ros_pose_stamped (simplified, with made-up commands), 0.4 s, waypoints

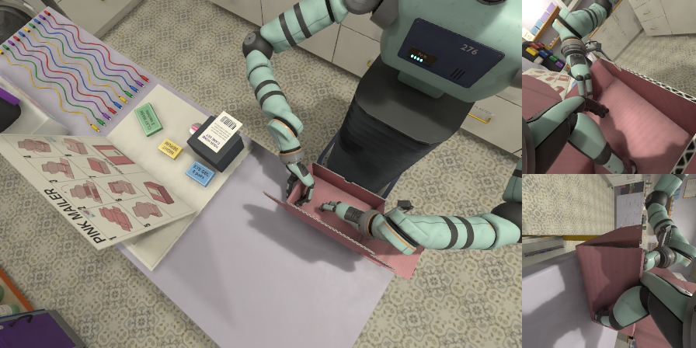R 541 -104 876, 68 6 -73, -7 100 2, 16, tips 13 24 105, 18 54 105, 3 52 105. L 506 26 863, 1 -3 -100, -10 99 -3, 81, tips 13 7 102, 18 -89 104, 4 -90 105. Base. Camera 698 -23 1591, -21 -26 -94, -61 79 -9
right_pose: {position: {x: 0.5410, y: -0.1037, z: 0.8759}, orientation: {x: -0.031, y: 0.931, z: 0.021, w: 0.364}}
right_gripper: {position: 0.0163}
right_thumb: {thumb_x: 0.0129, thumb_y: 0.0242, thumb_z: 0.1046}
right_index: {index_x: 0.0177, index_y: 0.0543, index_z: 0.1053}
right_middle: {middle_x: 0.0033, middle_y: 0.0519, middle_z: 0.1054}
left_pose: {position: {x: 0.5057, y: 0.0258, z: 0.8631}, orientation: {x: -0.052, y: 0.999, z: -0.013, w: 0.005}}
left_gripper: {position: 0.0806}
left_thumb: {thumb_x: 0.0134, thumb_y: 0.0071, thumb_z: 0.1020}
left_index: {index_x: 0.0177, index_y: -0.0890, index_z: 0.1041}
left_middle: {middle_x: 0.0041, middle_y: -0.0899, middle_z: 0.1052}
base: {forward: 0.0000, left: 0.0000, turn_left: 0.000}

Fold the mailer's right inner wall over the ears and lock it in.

right_pose: {position: {x: 0.5427, y: -0.1063, z: 0.8698}, orientation: {x: -0.034, y: 0.924, z: 0.027, w: 0.379}}
right_gripper: {position: 0.0000}
right_thumb: {thumb_x: 0.0141, thumb_y: 0.0426, thumb_z: 0.0982}
right_index: {index_x: 0.0172, index_y: 0.0426, index_z: 0.1013}
right_middle: {middle_x: 0.0033, middle_y: 0.0471, middle_z: 0.1024}
left_pose: {position: {x: 0.5056, y: 0.0264, z: 0.8550}, orientation: {x: -0.048, y: 0.999, z: -0.003, w: 0.001}}
left_gripper: {position: 0.0689}
left_thumb: {thumb_x: 0.0107, thumb_y: 0.0058, thumb_z: 0.1018}
left_index: {index_x: 0.0176, index_y: -0.0889, index_z: 0.1042}
left_middle: {middle_x: 0.0063, middle_y: -0.0825, middle_z: 0.1072}
